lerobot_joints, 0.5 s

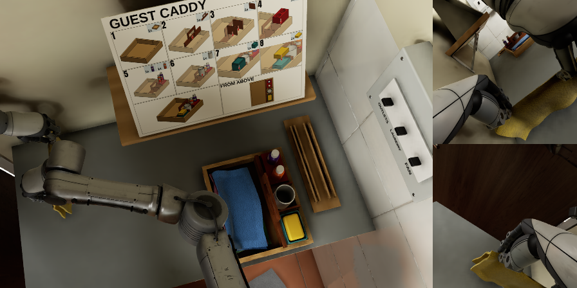R joints 71 7 -55 78 76 -66 -18, 604 233 1002, 0 4 -100, -5 100 4, 0, tips 18 46 133, 25 60 136, 7 59 135, -11 54 131. L joints 79 49 -77 61 128 -63 -70, 770 240 1002, 7 -3 -100, -8 100 -3, 0, tips 18 -46 132, 25 -61 135, 7 -63 136, -11 -56 131. Torso joints 774. Base. Camera 303 -180 2083, 33 -5 -94, -14 -99 1
{"right_j1.pos": 71.2, "right_j2.pos": 7.4, "right_j3.pos": -55.2, "right_j4.pos": 78.5, "right_j5.pos": 76.3, "right_j6.pos": -66.4, "right_j7.pos": -18.2, "right_grip.pos": 0, "right_thumb_x.pos": 17.9, "right_thumb_y.pos": 45.7, "right_thumb_z.pos": 132.8, "right_index_x.pos": 25.4, "right_index_y.pos": 60.5, "right_index_z.pos": 135.8, "right_middle_x.pos": 6.7, "right_middle_y.pos": 59.4, "right_middle_z.pos": 135.0, "right_ring_x.pos": -11.1, "right_ring_y.pos": 53.9, "right_ring_z.pos": 131.1, "left_j1.pos": 79.0, "left_j2.pos": 49.3, "left_j3.pos": -76.5, "left_j4.pos": 60.6, "left_j5.pos": 127.8, "left_j6.pos": -63.0, "left_j7.pos": -70.2, "left_grip.pos": 0, "left_thumb_x.pos": 18.0, "left_thumb_y.pos": -46.1, "left_thumb_z.pos": 132.1, "left_index_x.pos": 25.5, "left_index_y.pos": -61.0, "left_index_z.pos": 135.2, "left_middle_x.pos": 6.9, "left_middle_y.pos": -63.0, "left_middle_z.pos": 135.9, "left_ring_x.pos": -11.1, "left_ring_y.pos": -56.0, "left_ring_z.pos": 131.5, "t1.pos": 774.0, "forward.pos": 0.0, "left.pos": 0.0, "turn_left.pos": 0.0}

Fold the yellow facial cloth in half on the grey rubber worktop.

{"right_j1.pos": 71.2, "right_j2.pos": 7.4, "right_j3.pos": -55.2, "right_j4.pos": 78.5, "right_j5.pos": 76.2, "right_j6.pos": -66.4, "right_j7.pos": -18.0, "right_grip.pos": 0, "right_thumb_x.pos": 20.9, "right_thumb_y.pos": 70.7, "right_thumb_z.pos": 120.8, "right_index_x.pos": 21.7, "right_index_y.pos": 43.4, "right_index_z.pos": 128.5, "right_middle_x.pos": 6.3, "right_middle_y.pos": 51.5, "right_middle_z.pos": 131.2, "right_ring_x.pos": -11.1, "right_ring_y.pos": 54.5, "right_ring_z.pos": 130.8, "left_j1.pos": 79.0, "left_j2.pos": 49.4, "left_j3.pos": -76.5, "left_j4.pos": 60.8, "left_j5.pos": 127.9, "left_j6.pos": -62.9, "left_j7.pos": -70.3, "left_grip.pos": 0, "left_thumb_x.pos": 20.0, "left_thumb_y.pos": -68.5, "left_thumb_z.pos": 121.5, "left_index_x.pos": 22.6, "left_index_y.pos": -45.2, "left_index_z.pos": 128.3, "left_middle_x.pos": 6.2, "left_middle_y.pos": -52.8, "left_middle_z.pos": 131.2, "left_ring_x.pos": -11.1, "left_ring_y.pos": -56.4, "left_ring_z.pos": 131.5, "t1.pos": 774.0, "forward.pos": -57.3, "left.pos": -5.8, "turn_left.pos": -10.1}
